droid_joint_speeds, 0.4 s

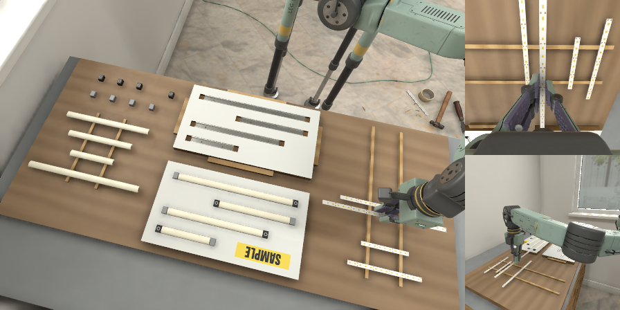R joints -71 102 85 91 78 95 65, 720 230 81, 1 0 -100, 100 8 1, 9. Torso joints 590. Base. Camera 947 -102 737, -36 -9 -93, -30 95 3

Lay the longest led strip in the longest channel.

[-0.06, 0.05, -0.16, 0.65, -0.13, -0.02, -0.61, 0.94, -0.002, 0.000, 0.000, 0.000]
